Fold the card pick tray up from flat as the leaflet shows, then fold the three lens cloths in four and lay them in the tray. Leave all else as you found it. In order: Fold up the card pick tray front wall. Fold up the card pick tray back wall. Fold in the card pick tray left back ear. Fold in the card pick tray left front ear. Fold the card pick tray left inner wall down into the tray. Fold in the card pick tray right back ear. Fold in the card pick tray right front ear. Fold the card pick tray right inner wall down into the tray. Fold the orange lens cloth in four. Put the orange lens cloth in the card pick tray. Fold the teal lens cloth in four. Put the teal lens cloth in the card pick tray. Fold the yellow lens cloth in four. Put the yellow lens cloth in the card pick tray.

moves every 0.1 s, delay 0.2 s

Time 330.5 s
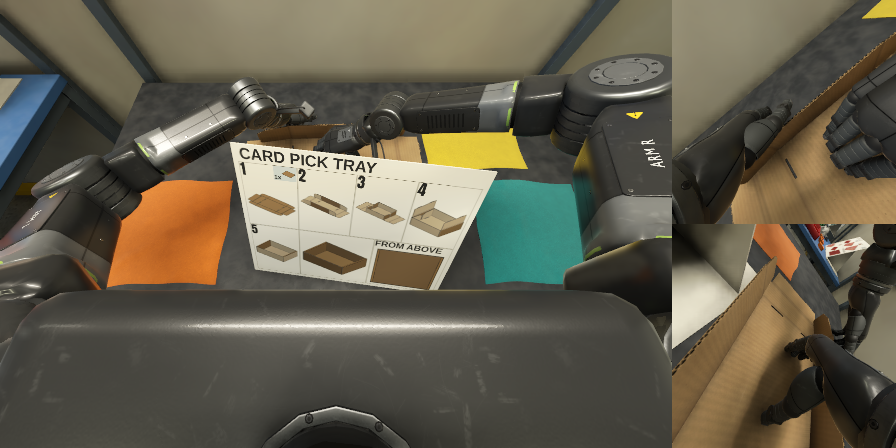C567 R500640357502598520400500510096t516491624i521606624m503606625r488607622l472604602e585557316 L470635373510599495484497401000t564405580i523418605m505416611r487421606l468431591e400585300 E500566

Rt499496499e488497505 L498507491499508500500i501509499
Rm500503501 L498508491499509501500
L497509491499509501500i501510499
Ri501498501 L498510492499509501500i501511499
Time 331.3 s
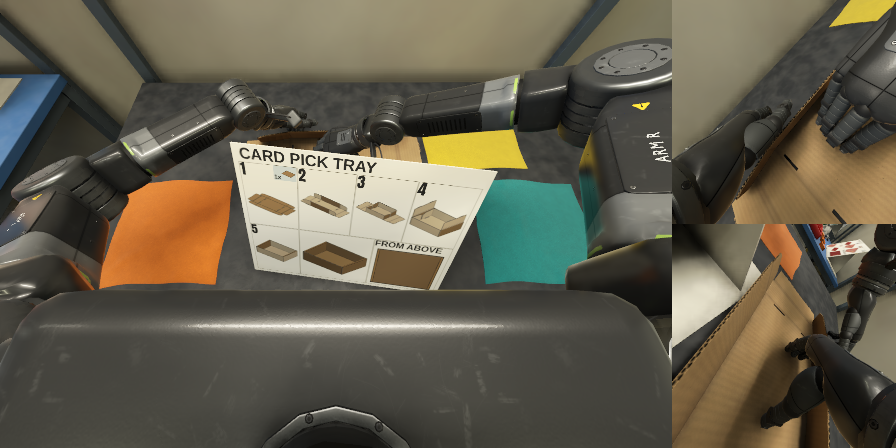C567 R500640356503597525400501510096t515488623i521607624m503608625r488607622l472604602e584554317 L469636370509599494464498407000t564405580i523420604m505416611r487421606l468431591e396583298 E500566

Ri501495501m502500501 L498508495498501501500i500504500
Ri501494501m502499500 Li500503500
Ri501493502 Li500502500
Ri500490503 Li500501500
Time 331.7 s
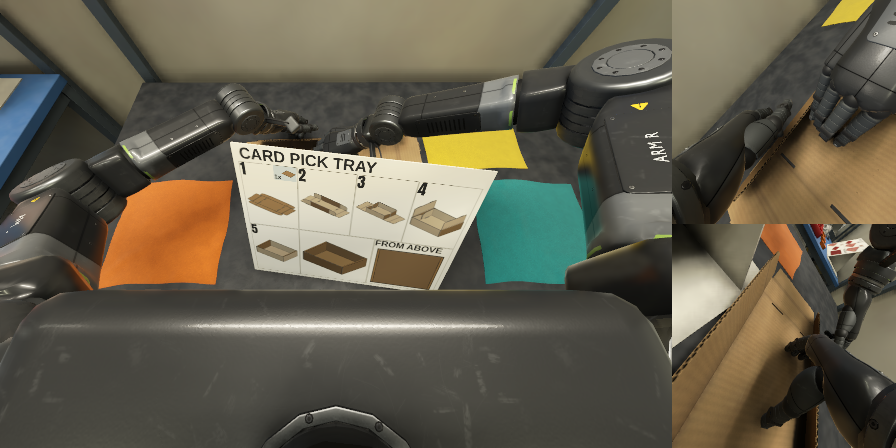C567 R500640356503597525401501510096t515488623i521607623m503608626r488607622l472604602e584554317 L469637369509599493461497408000t564405580i523424604m505416611r487421606l468431591e396584297 E500566

Ri500487504m502499501 Li500500501
Ri500486504 Li500499501
Ri501486504m502498501 L498506497i500499501
Ri501486503m502499500 L498507497i500498501
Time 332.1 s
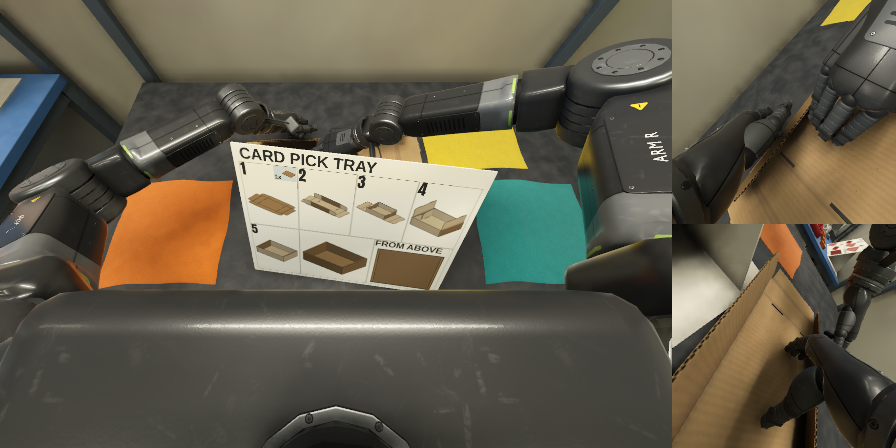C567 R500640356503597525401501510096t515488623i521606624m504608625r488607622l472604602e584554317 L469637369509599493461497408000t564405580i523424604m505416611r487421606l468431591e396584297 E500566

R505514500i501487503 L498508497499500501500i499498502
L498508497
L499508497i499499502
L499508497i500499502
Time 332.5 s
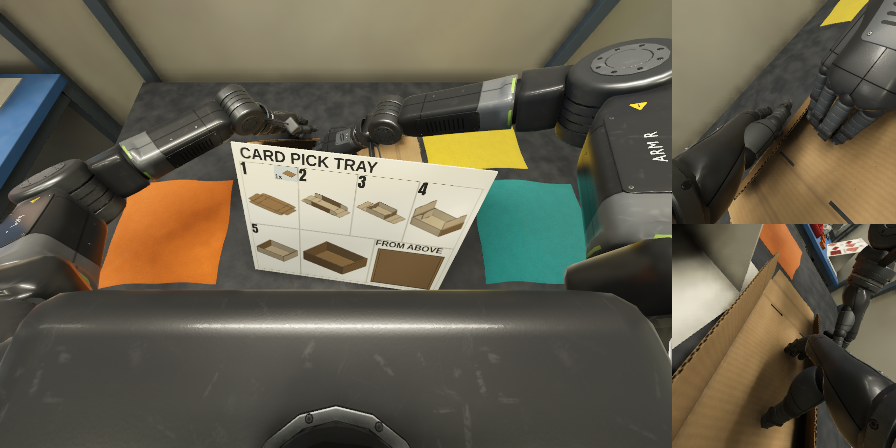C567 R500640357503597525401501510096t515488623i520604624m505606626r488607622l472604602e584554317 L469637368509599493461497408000t564405580i523421604m505416611r487421606l468431591e396584297 E500566

L499509497
Rm501500499
Rm500500499 L499509496
Ri502487503
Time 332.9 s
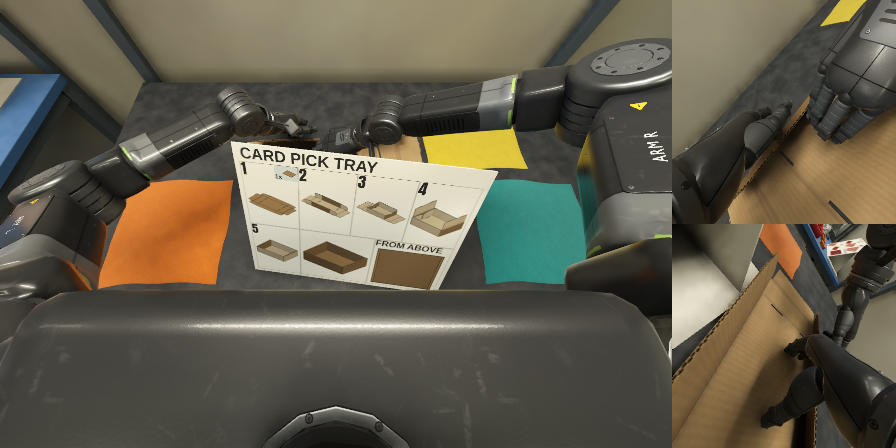C567 R500640356503597525401501510096t515488623i520604624m505606626r488607622l472604602e584554317 L469638368509599494461498408000t564405580i522420605m505416611r487421606l468431591e396584297 E500566

Rm499500500 Li501500502
L499509497
hold
Ri503487503 L499510496
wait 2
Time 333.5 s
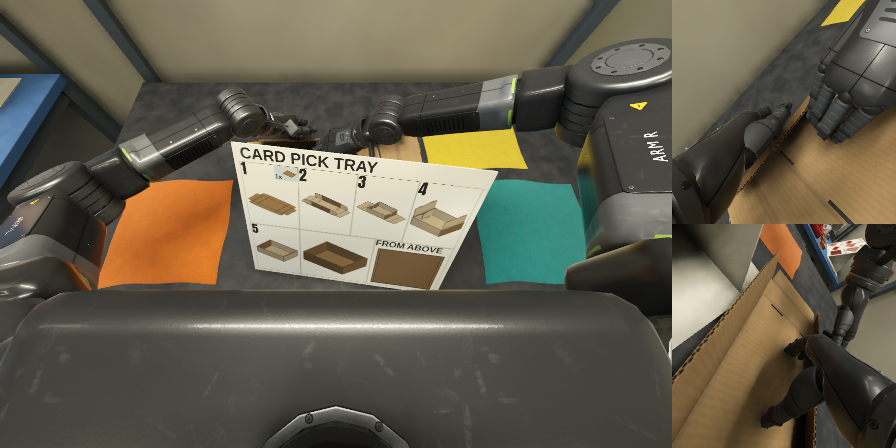C567 R500640356503597525401501510096t515488623i520604624m504606625r488607622l472604602e584554317 L469638368509599494461498408000t564405580i523419605m505416611r487421606l468431591e396584297 E500566

Li501501502
hold
Ri503487503
hold
L500510496
Li500502502
hold
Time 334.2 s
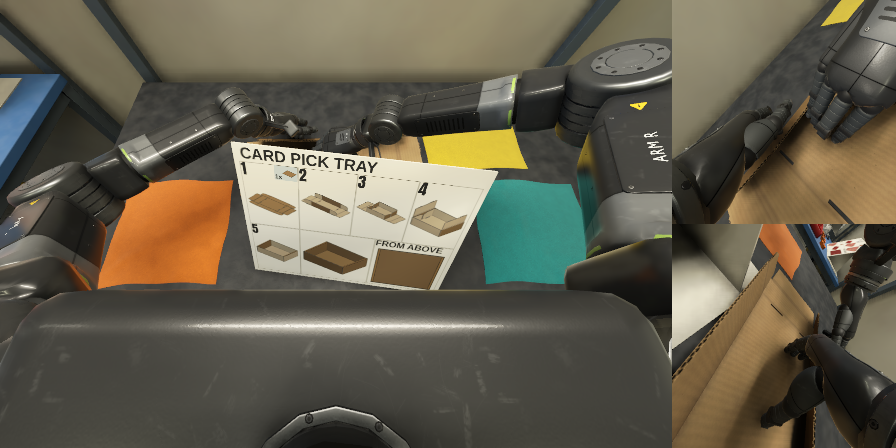C567 R500640356503597525401501510096t515488623i521604624m504606625r488607622l472604602e584554317 L469638368509599494461498408000t564405580i523419605m505416611r487421606l468431591e395584297 E500566

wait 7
Ri503487503
hold
hold
Li500502502
hold
hold
hold
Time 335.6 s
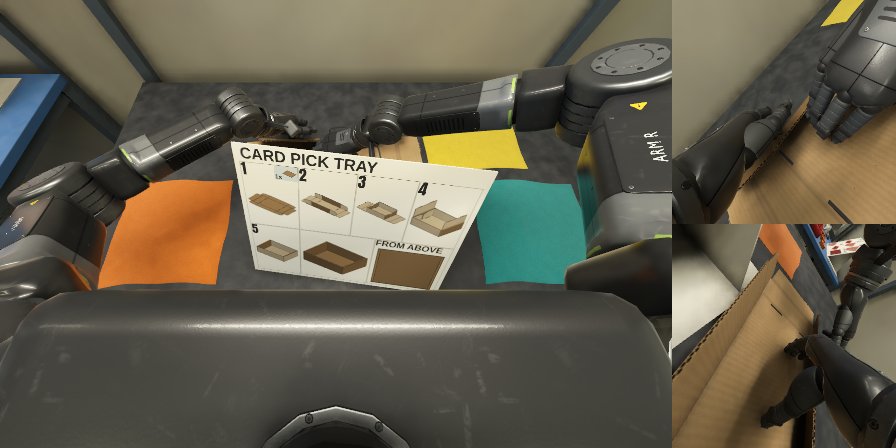C567 R500640357503597525401501510096t515488623i521604624m504606625r488607622l472604602e584554317 L469638368509599494461498408000t564405580i523419605m505416611r487421606l468431591e395584296 E500566

hold
hold
hold
hold
hold
hold
hold
hold
hold
hold
hold
hold
hold
hold
hold
hold
hold
hold
hold
hold
hold
hold
hold
Li501502502
hold
Ri502487503
hold
hold
hold
hold
hold
hold
hold
hold
hold
Li500502502
hold
hold
hold
hold
hold
hold
hold
hold
hold
hold
hold
hold
hold
hold
Li500501502
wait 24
Li501501502
hold
hold
hold
hold
hold
hold
hold
hold
hold
hold
hold
Li500501502
hold
hold
hold
hold
hold
hold
hold
hold
hold
Ri503487503 L500500504
L499499506
L499498509i500501501
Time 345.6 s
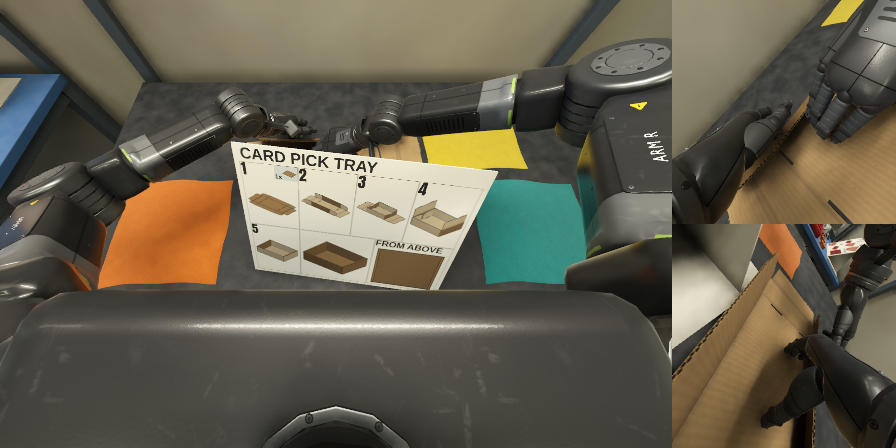C567 R500640357503597525401501510096t515488623i521604624m504606625r488607622l472604602e584554317 L469638368509599494461498408000t564405580i523419605m505416611r487421606l468431591e395584297 E500566

L499499509
L499496511
L498495512i500501499
L496494514
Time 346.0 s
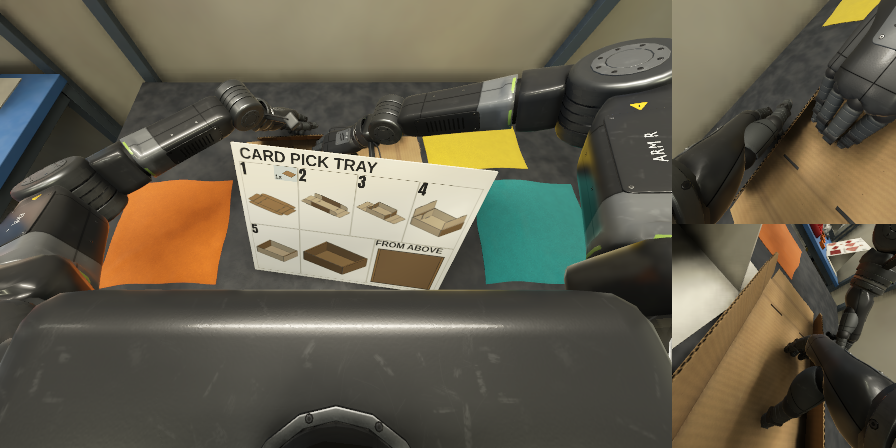C567 R500640356503597525401501510096t515488623i521604624m504606625r488607622l472604602e584554317 L469636371508599493461497408000t564405580i523420606m505416611r487421606l468431591e397583299 E500566

Ri502487503 L495492515i500501499
L494491516
L492490515500501500500i500499500
L486486512502506502500
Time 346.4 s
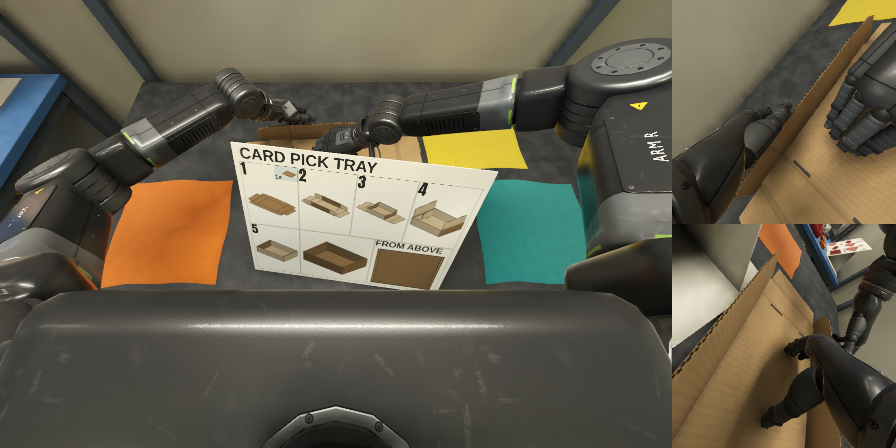C567 R500640356503597525401501510096t515488623i521604624m504606625r488607622l472604602e584554317 L467634375508599492461496408000t564405580i523421605m505416611r487421606l468431591e399582301 E500566

L480481508504511504500
L475479506505515506500
L476479504504515506500
L484486503503510504500
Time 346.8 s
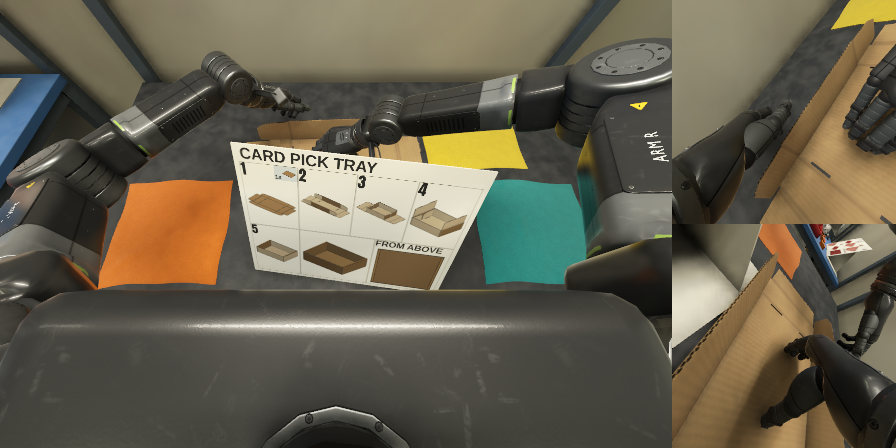C567 R500640356503597525401501510096t515488623i521604624m504606625r488607622l472604602e584554317 L462629380505600494455497411000t564405580i523420605m505416611r487421606l468431591e398578302 E500566

hold
hold
hold
hold
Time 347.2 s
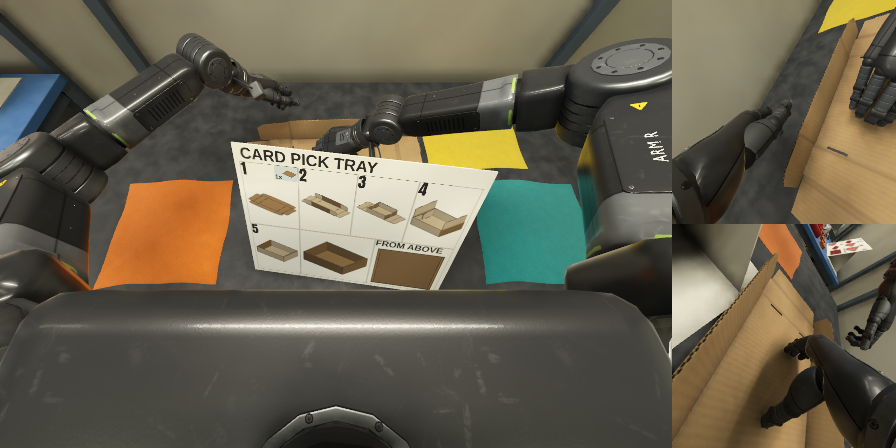C567 R500640356503597525401501510096t515488623i521604624m504606625r488607622l472604602e584554317 L456623381499600498442498418000t564405580i523420605m505416611r487421606l468431591e395575301 E500566

hold
L501501502
hold
hold
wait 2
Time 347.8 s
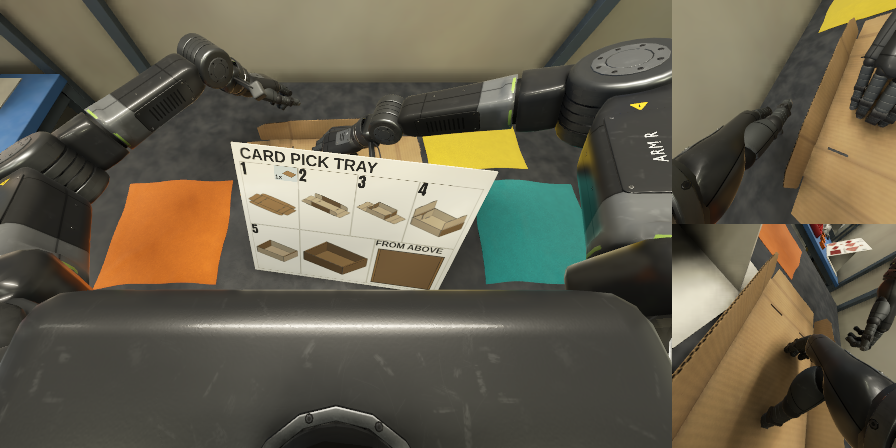C567 R500640356503597525401501510096t515488623i521604624m504606625r488607622l472604602e584554317 L456623382499600498443498418000t564405580i523420605m505416611r487421606l468431591e395575301 E500566

R509503500
R514494500498500493500
R525492501496498493500 L500500500
R533495500494495495500
R539497500493494497500i499496501
R539497500492494499500
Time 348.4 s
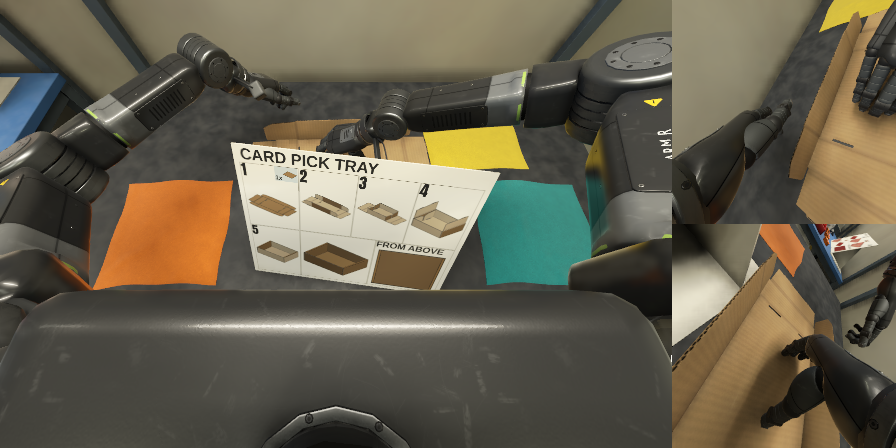C567 R504638356507597522401505509096t515488623i523594627m504606625r488607622l472604602e587552315 L456624381499600498443498418000t564405580i523420605m505416611r487421606l468431591e395575300 E500566

R539498500492494500500i498509498
R537499501493494500500i499514497e518509488
R530504500495496500500i499513497e512507492
R520508500
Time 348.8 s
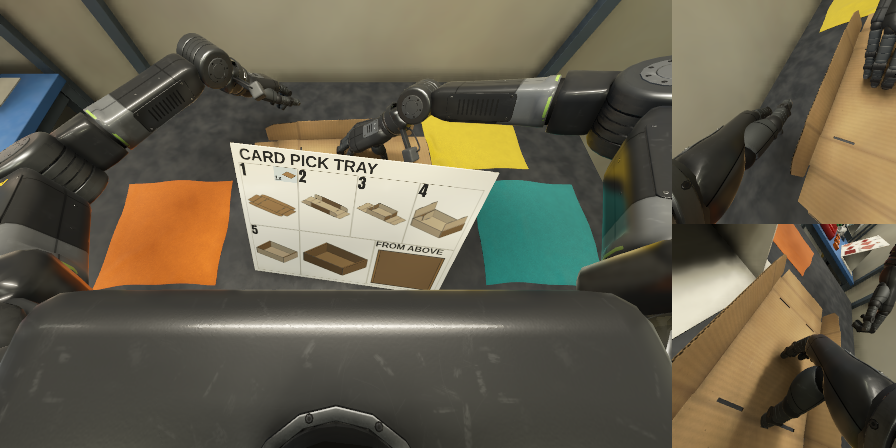C567 R519637356508599513400508501096t515488623i522593627m504606625r488607622l472604602e596555310 L456623381499600498443498418000t564405580i523420605m505416611r487421606l468431591e395575300 E500566

R510508499
hold
R502504499
Rm499496502
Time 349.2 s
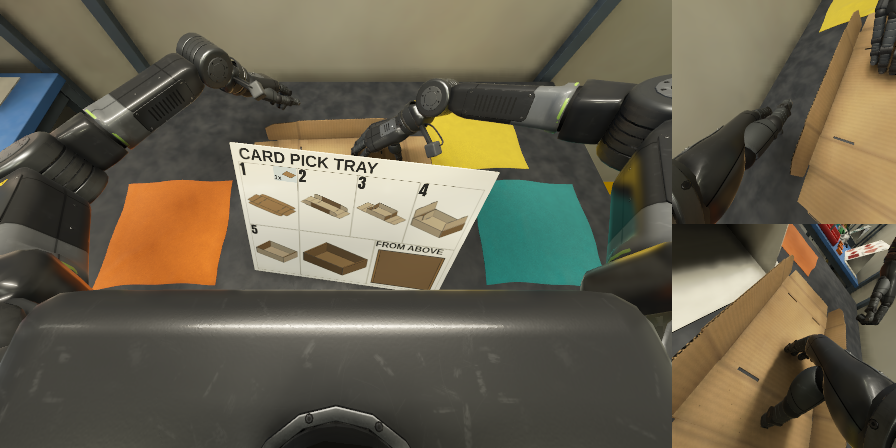C567 R527639356506599509400507497096t515488623i521606624m504609624r488607622l472604602e600557307 L456623381499600498443498418000t564405580i523420605m505416611r487421606l468431591e395574300 E500566

Rm499495502
R502504499
R501506499m499494502
R501507499500500499500
Rm499493502
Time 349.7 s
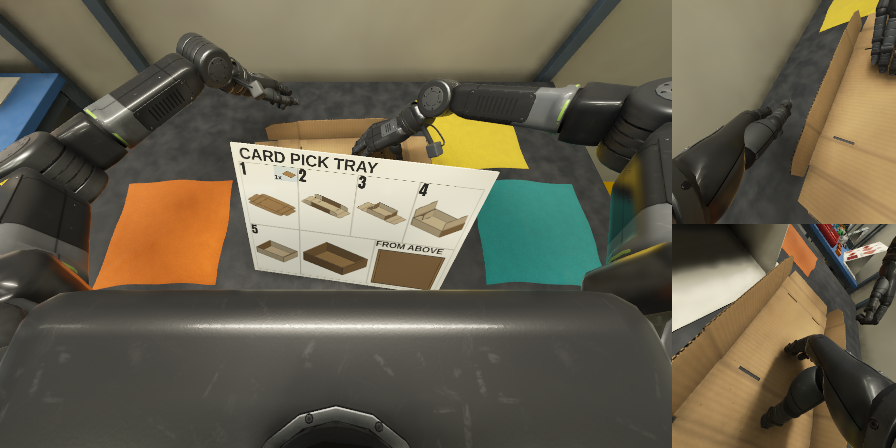C567 R527639356505599509400506496096t515488623i521605624m504609624r488607622l472604602e600558307 L456623381499600498443498418000t564405580i523420605m505416611r487421606l468431591e395575301 E500566

R501508499500500499500
R501507499500501499500
R501507499500501499500m500494502
R501507499501501499500m500494503
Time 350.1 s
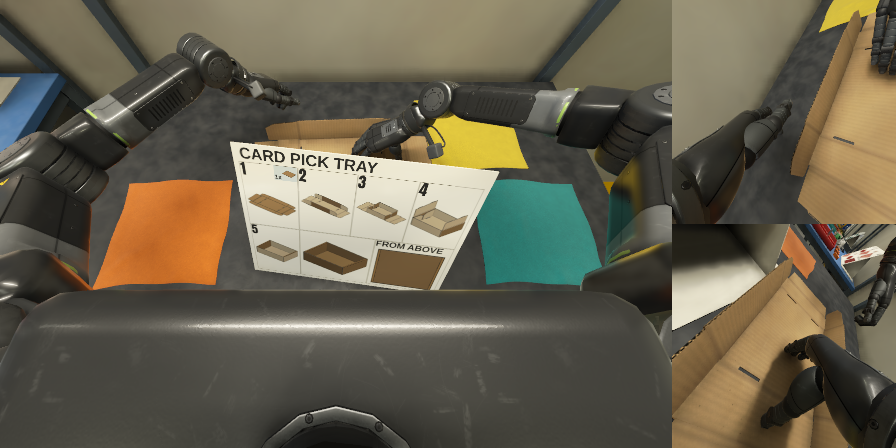C567 R527639356503599510400503496096t515488623i521605624m504607625r488607622l472604602e600559307 L456623381499600498443498418000t564405580i523420605m505416611r487421606l468431591e395575301 E500566

R500507500
R501507501
R501507504
R501507509m498496502
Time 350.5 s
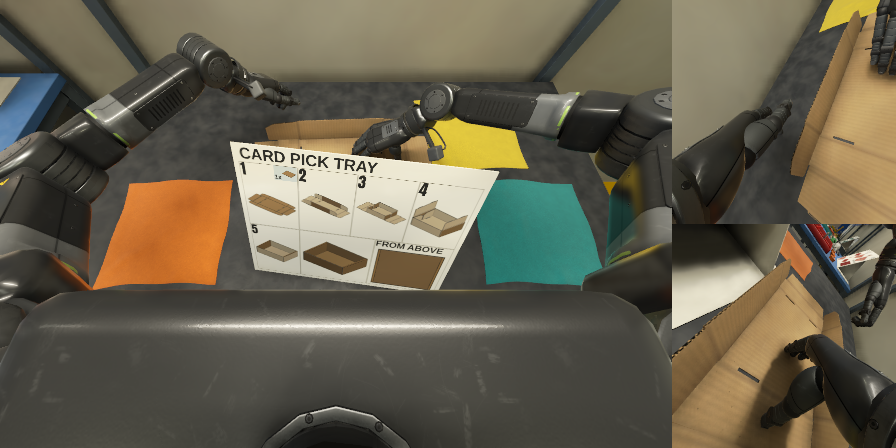C567 R526639357500599511400501496096t515488623i521605624m505605626r488607622l472604602e601560306 L456623381499600498443498418000t564405580i523420605m505416611r487421606l468431591e395575301 E500566

R501507513m497496501
R500507515499502497500
R500506515m497496501
R501506515500502496500m496497501
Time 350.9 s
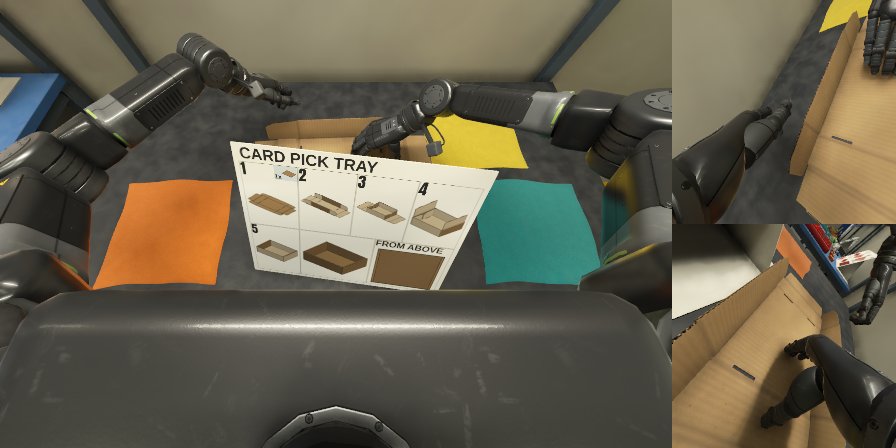C567 R526639360500599511400501496096t515488623i521605624m505605626r488607622l472604602e600561307 L456623381499600498443498418000t564405580i523420605m505416611r487421606l468431591e395575301 E500566

R501506515500502496500
R501506515
R500507515500503497500
R500506515m497497502
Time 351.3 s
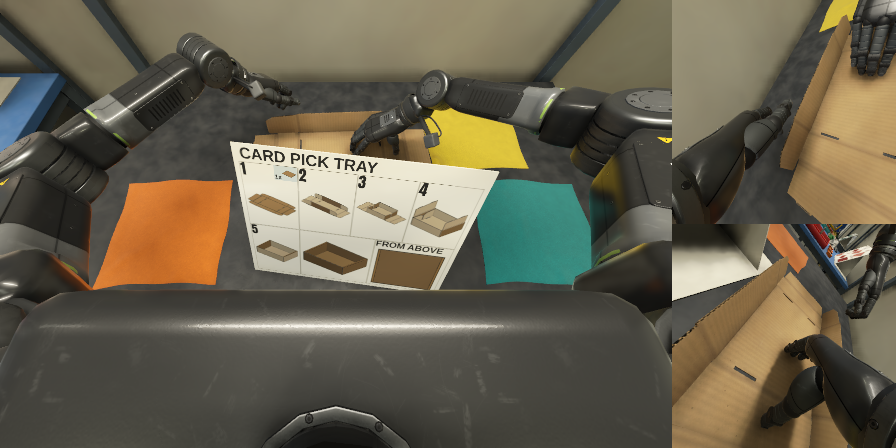C567 R526639365500599510400501497096t515488623i521605624m504606625r488607622l472604602e596563309 L456623381499600498443498418000t564405580i523420605m505416611r487421606l468431591e395575301 E500566

R501506515
R501507515500502496500
R501507512
hold
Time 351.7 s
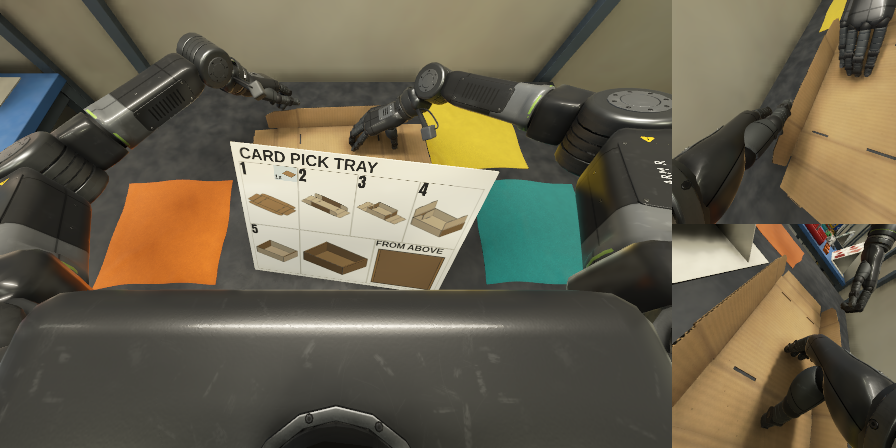C567 R525639371500599510400500499096t515488623i521605624m504607625r488607622l472604602e592564311 L456623381499600498443498418000t564405580i523420605m505416611r487421606l468431591e395575301 E500566

R502507502
R502507501m498495501
hold
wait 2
R503509500m498495502
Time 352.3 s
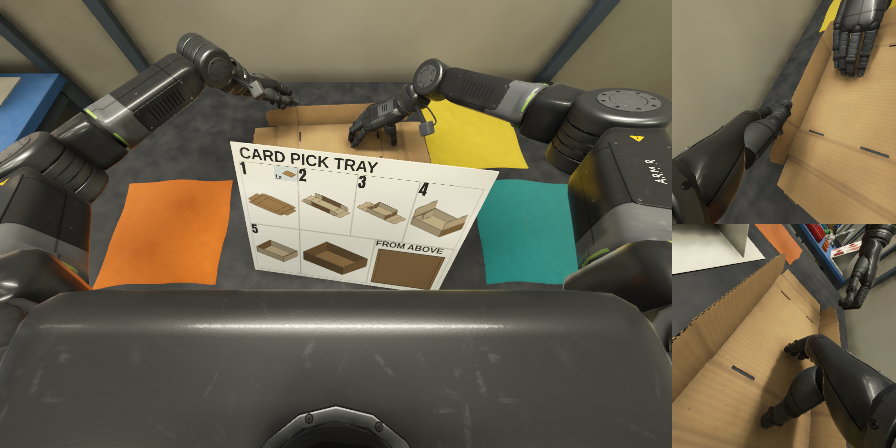C567 R525639373501599510400501499096t515488623i521605624m504607625r488607622l472604602e590565312 L456623381499600498443498418000t564405580i523420605m505416611r487421606l468431591e395575301 E500566

R503511499
R504512499m498494502
R504512499
R504512499i500501500m499494502
R503513499
Rm499493503
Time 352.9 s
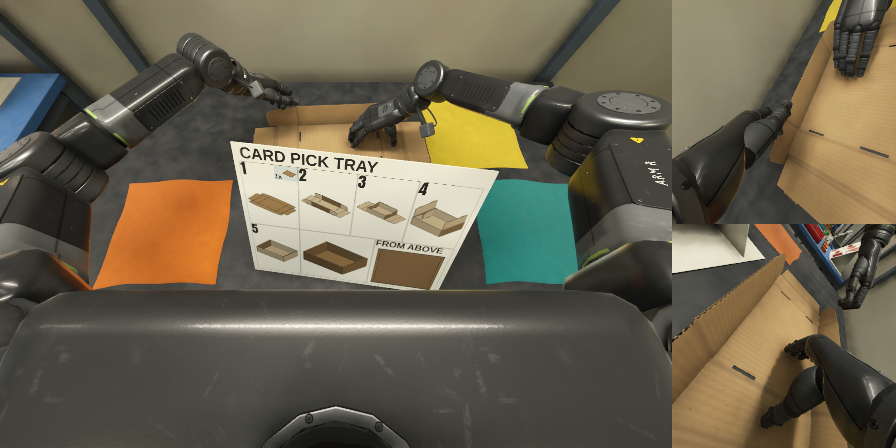C567 R525640373500599511400500500096t515488623i521605624m503608625r488607622l472604602e590566312 L456623381499600498443498418000t564405580i523420605m505416611r487421606l468431591e395575301 E500566

R503513499499501495500
Rm499492503
Rt501500500i501500500
Rm500492503
Rm500491503
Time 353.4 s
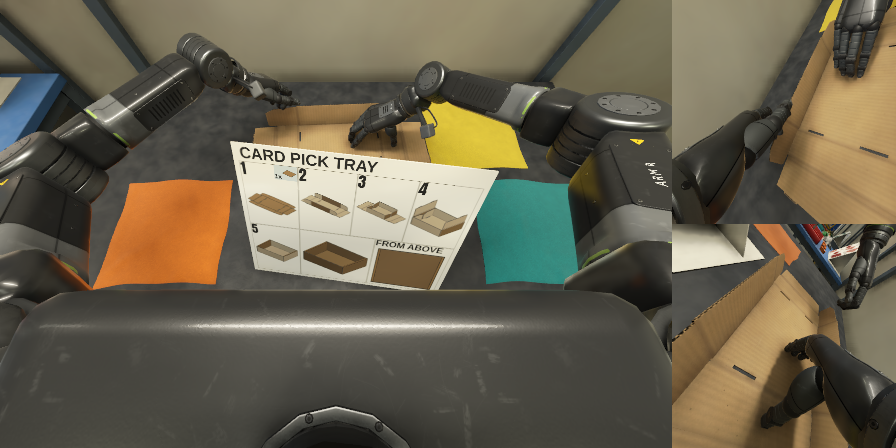C567 R525640373499599511400499500096t515488623i521606624m504608625r488607622l472604602e591566312 L456623381499600498443498418000t564405580i523420605m505416611r487421606l468431591e395575301 E500566

Rt501500500
Lt506507505i499498505m499503499r500501500
Rm499491504 Lt512532521i497491515m499516494r500509497l501504500
Lt499563538i494481518m500531484r501525486l503513495
Rt501501500m499490504 Lt464586539i493480512m501535473r502534471l507525482
Ri499500500 Lt442578523i495490504m501522474r503528466l508524476
Rt501502500m499490503 Li498495499m501509483r502513476l508514478
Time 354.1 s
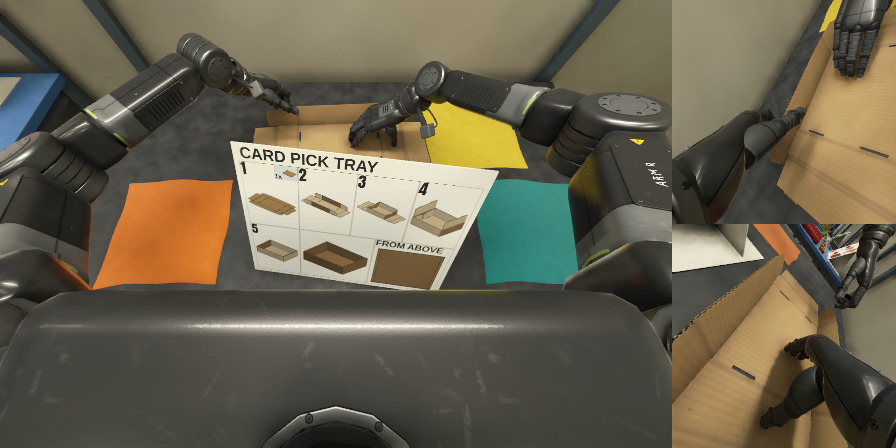C567 R525640373499599512400499500096t515488623i522606624m504607625r488607622l472604602e591566312 L456623381499600498443498418000t575433600i520408621m505433605r488432602l470436590e395575301 E500566

Rt500502500 Lt475523497m501501491l506505486
Rt500504500m499490502 Lt491508497m501502494r500501495
Lt497503499i500499500m500502496l501501496
Ll500500499
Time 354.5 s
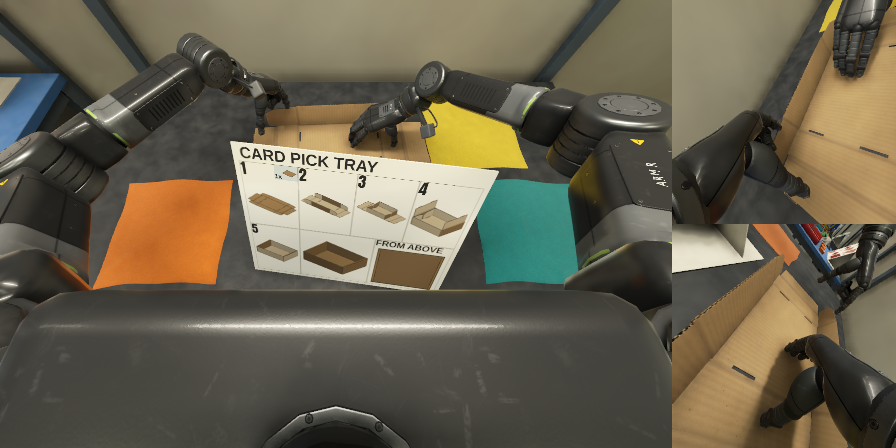C567 R525640373498599512400498500096t516489623i521606624m504607626r488607622l472604602e591566312 L456623381499600498443498418069t518509624i515395624m506455578r490459568l477460563e395575301 E500566

R503513499t500502501 Ll500500499
R503512500
R502510500m500489503
R502510500
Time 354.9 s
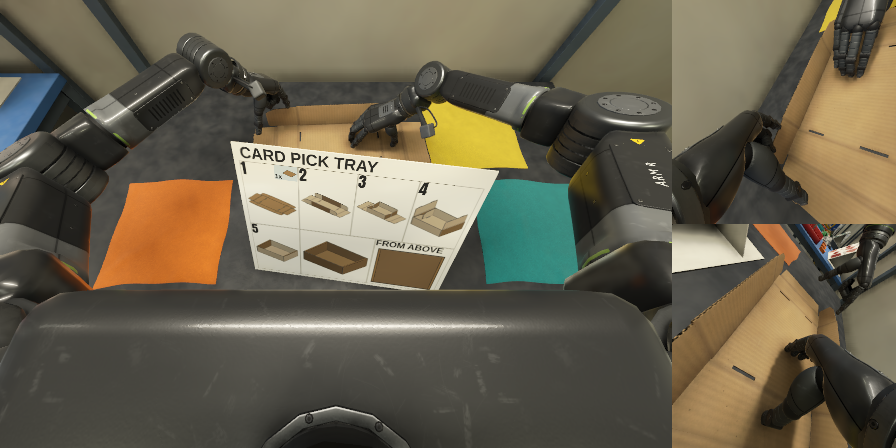C567 R525640373499599511400499500096t516491622i521606624m504607625r488607622l472604602e591566312 L456623381499600498443498418072t515513623i515394624m506456574r490460566l478461560e395575301 E500566

R500510500t500501500
R497510501t499497500
R495510502t499496500
R493510503m498494502
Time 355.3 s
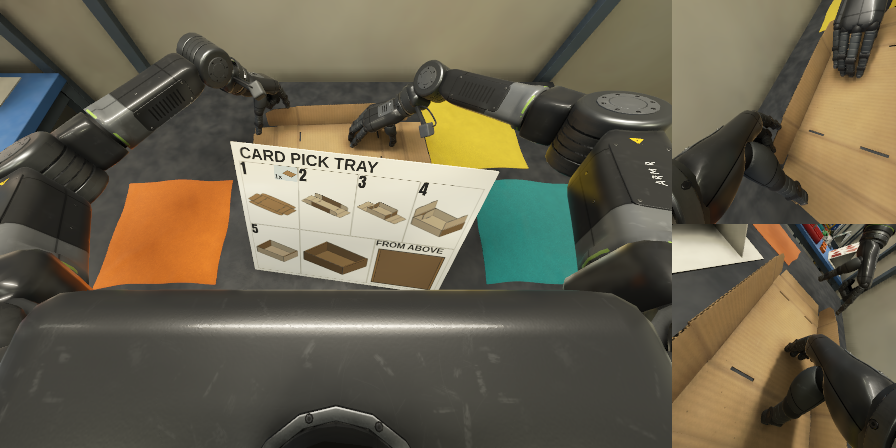C567 R525639373499599511400499500096t516492623i521606624m505605626r488607622l472604602e590566312 L456623381499600498443498418072t515513623i515394624m506456574r490460566l478461560e395575301 E500566

R492510503m498497502
R492510504m497501501
R492510504m496506501
R491510504m496510501
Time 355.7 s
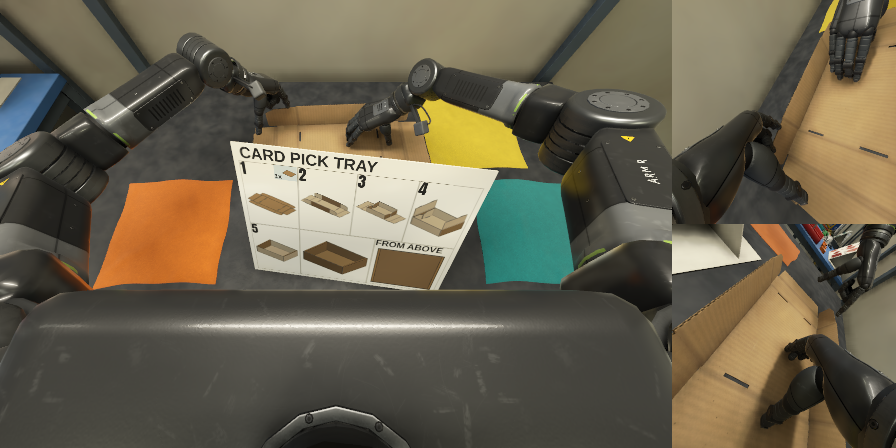C567 R521639374499599511400499500096t515488623i521606624m506595626r488607622l472604602e587566313 L456623382499600498443498418072t516513623i515394624m506456574r490460566l478461560e395575301 E500566

R492509502m498510501
R495509501m497514501
Rm498515500
Rm499515499
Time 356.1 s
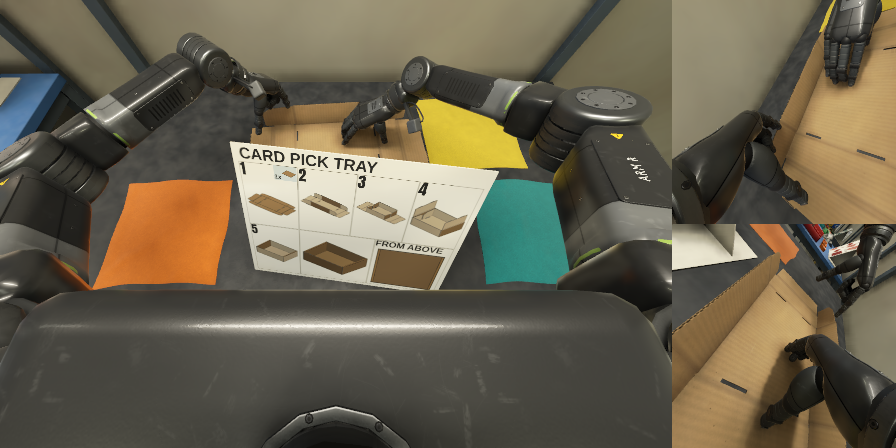C567 R518639376500599511400500500096t515488623i521606624m503596626r488607622l472604602e584566314 L456623381499600498443498418072t515513623i515394624m506456574r490460566l478461560e395575301 E500566

Rm500514498
Rm500512498
Rm501509499
Rm502505500
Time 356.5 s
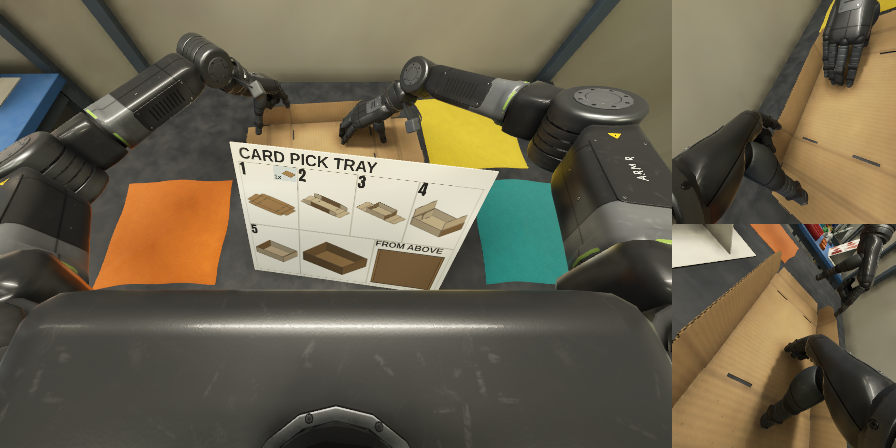C567 R518639376500599511400500501096t515488623i521606624m502607625r488607622l472604602e584566314 L456623381499600498443498418072t516513623i515394624m506456574r490460566l478461560e395575301 E500566

R500507497m503501501
R500509497i501498501m503500501
R501511496m503498501
R502512496m503497502
Rm503496502
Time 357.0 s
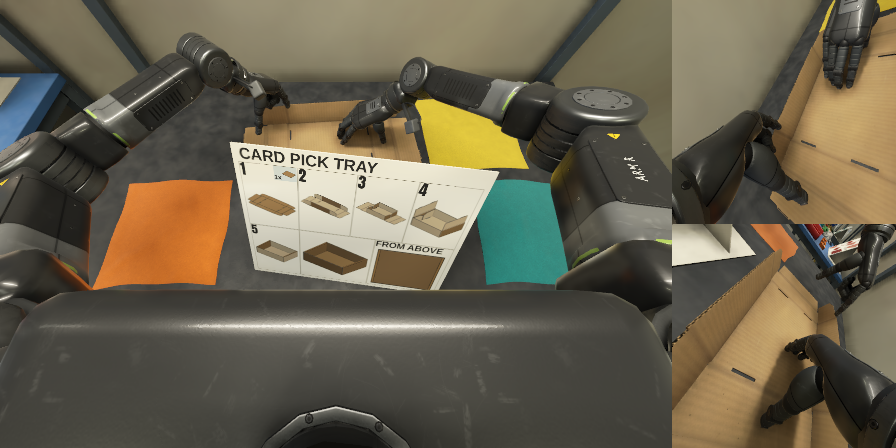C567 R518640376500599511400500501096t515488623i521607624m502613624r488607622l472604602e584566314 L456623381499600498443498418072t516513623i515394624m506456574r490460566l478461560e395575301 E500566

R502512496i500497501m504494502
R501513496m504493502
Rm504492503
R502513496t501500500m504491503
Rm505490503
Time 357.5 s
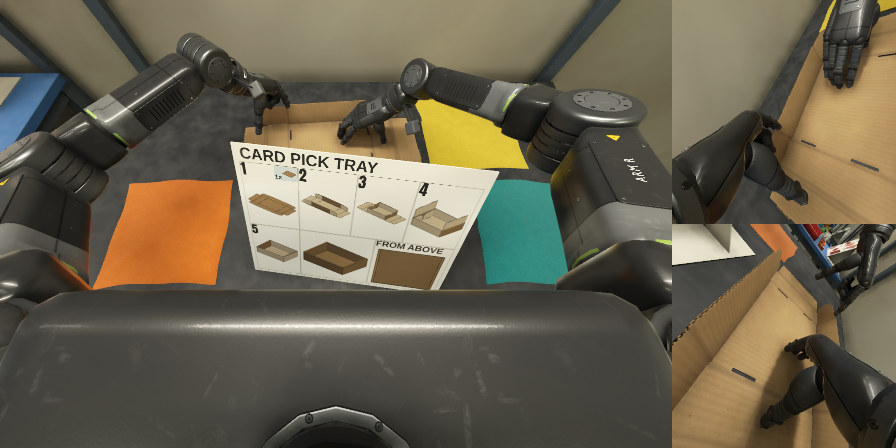C567 R518640376500599512400499501096t515488623i521607624m502613624r488607622l472604602e584567314 L456623381499600498443498418072t516513623i515394624m506456574r490460566l478461560e395575301 E500566

Rm505489503
Rm505488503
Rt500502501i499497501m505487503
R503514495m505486504
Rm505485504 L499499500500499500500
Rm505484504 L492499503502494499500
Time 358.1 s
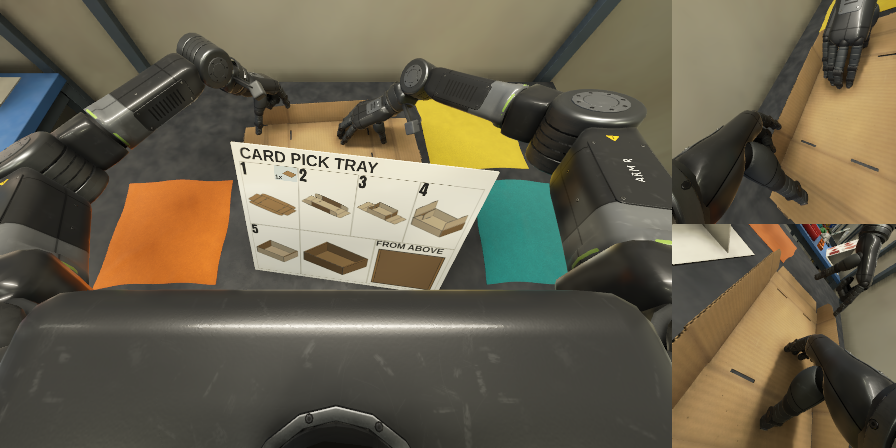C567 R518640376499599512400499502096t515486623i522606624m503611624r488607622l472604602e584567314 L456623381499600498443498418072t515513623i515394624m506456574r490460566l478461560e395575301 E500566

Rt500503501m505483503 L483499506504488498500
Ri499499500m505482503 L476499508506484498500e487499489
Rm505481503 L475499508506483498500
Rt500504501m505481503 L476499508506483498500
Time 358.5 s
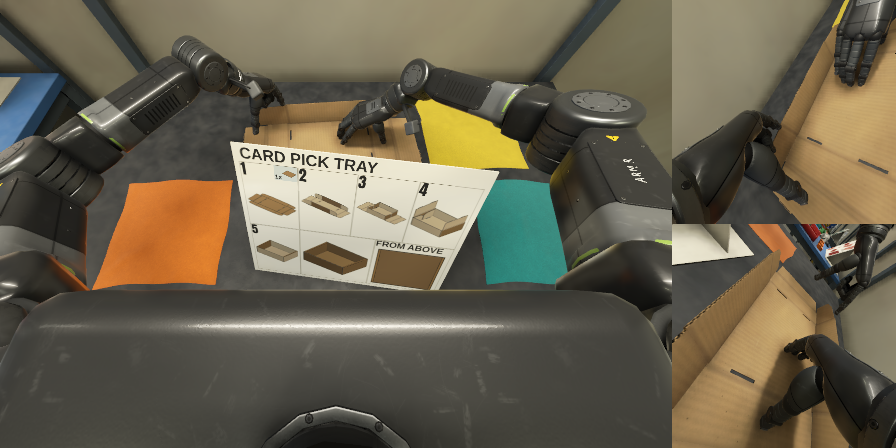C567 R518640376499599512400499502096t515486622i521605624m503611624r488607622l472604602e584567314 L452623383501600501451501413072t516513623i515394624m506456574r490460566l478461560e393575299 E500566

Rm505480503 L478501507505484498500
L486506505504489499500
Rt500504501i499499500m505479503 L494514502
R505515495i499498501 L499519500
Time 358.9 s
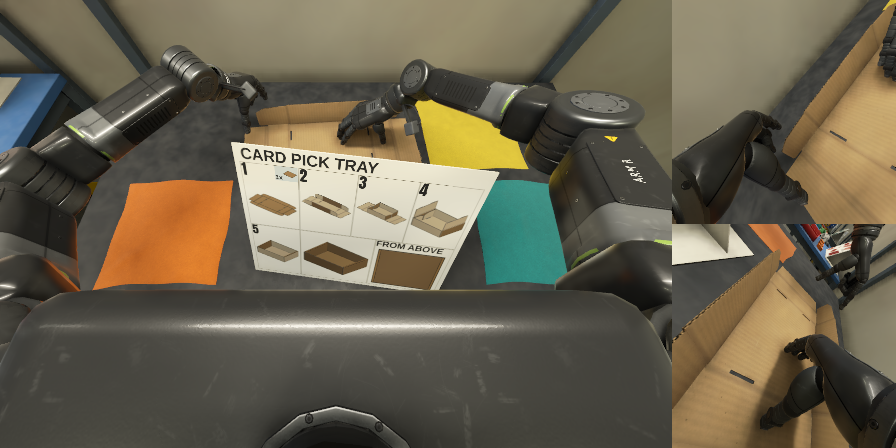C567 R518640377499599512400499502096t515487622i521605624m503610624r488607622l472604602e584568314 L443624386502600509471509405072t515513623i515394624m506456574r490460566l478461560e389576295 E500566

Rt500505502i499497501m505478503 L501519499500500500500
Ri499496501m505477503 L501519498
Rt501506502i499496501 L502517498
Ri500496501m505477503 L502512493
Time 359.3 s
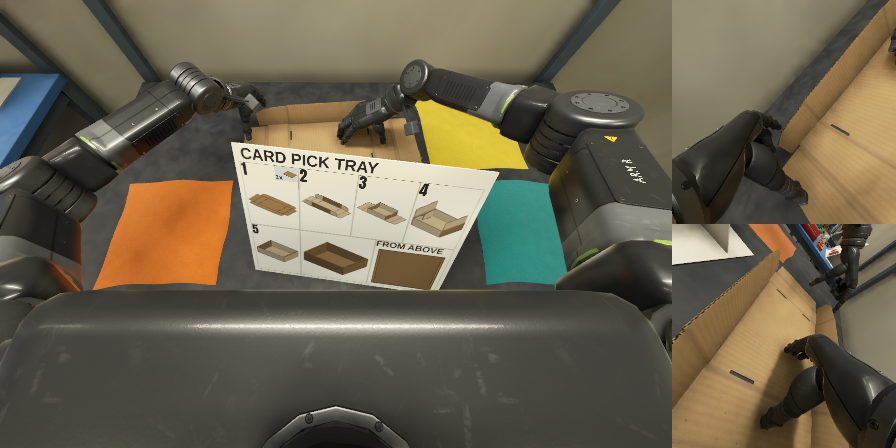C567 R518640377499599512400498502096t515487623i521604625m503610624r488607622l472604602e584568314 L442631386503599510473510404072t516513623i515394624m506456574r490460566l478461560e390579294 E500566

Ri500496501m505477503 L503504489
Rt501506501i500495501 L502500489
L501500492
Ri500495501m504478502 L502500490
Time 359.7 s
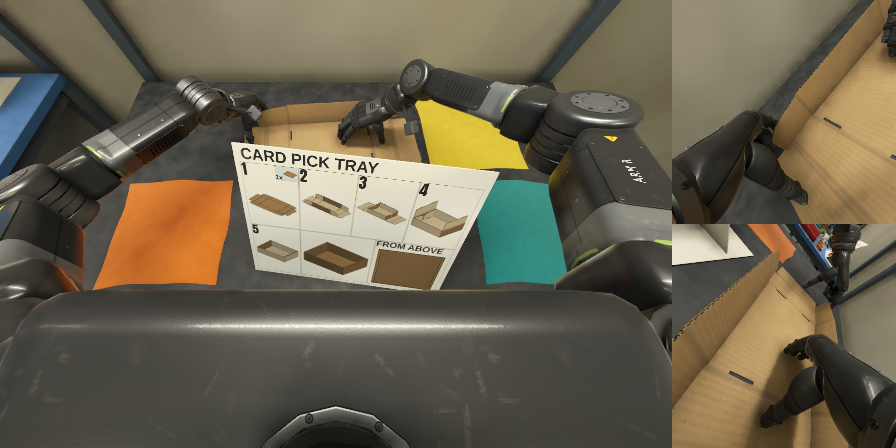C567 R517640377499599512400498502096t515489623i521602625m505607625r488607622l472604602e584568314 L442635384503599510473510404072t516513623i515394624m506456574r490460566l478461560e389581292 E500566

Ri500495501 L504499487
Ri500494501m503479502 L506499484
Ri500494502m502480502 L507500484
Ri500493502 L508500484e494499494
